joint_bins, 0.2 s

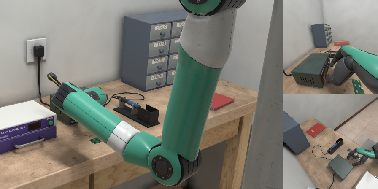R joints -8 1 103 -57 -78 113, 637 -117 60, 62 -23 -75, -11 -97 21, 20, tips 21 29 153, 23 86 154, 9 54 93. Camera -515 761 685, 67 -65 -36, -68 -73 7

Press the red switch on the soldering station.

129 131 127 129 127 126 43 128 128 128 128 128 128 128 128 128
